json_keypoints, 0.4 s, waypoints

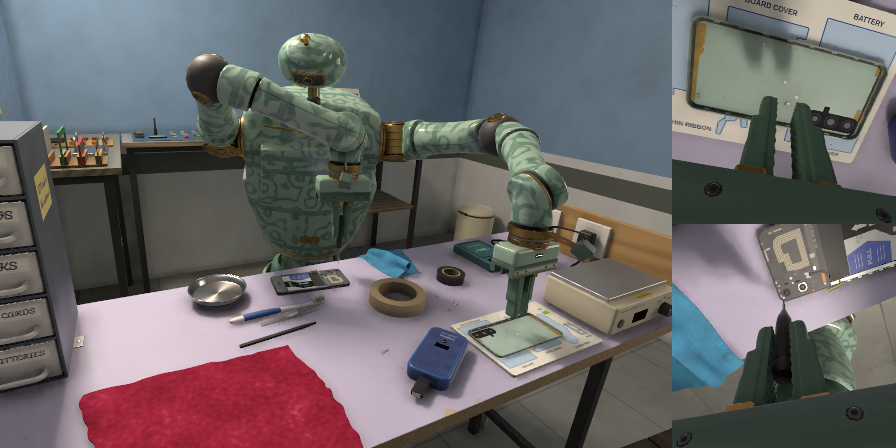R 450 58 101, 1 -1 -100, 18 -98 1, 11. L 691 351 53, 8 1 -100, 39 -92 2, 12. Base. Camera 1282 -34 419, -94 9 -34, 8 100 5
{"right": {"points": [449.1, 59.2, 221.1, 447.4, 73.5, 100.9, 452.9, 42.8, 101.2]}, "left": {"points": [681.4, 350.0, 172.7, 697.6, 336.4, 53.5, 684.9, 366.1, 52.8]}, "base": [0.0, 0.0, 0.000]}

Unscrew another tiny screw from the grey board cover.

{"right": {"points": [448.7, 61.1, 221.0, 456.9, 67.2, 101.0, 443.1, 52.7, 101.0]}, "left": {"points": [681.5, 350.1, 172.4, 697.6, 336.5, 53.2, 684.9, 366.2, 52.5]}, "base": [0.0, -0.1, 0.000]}
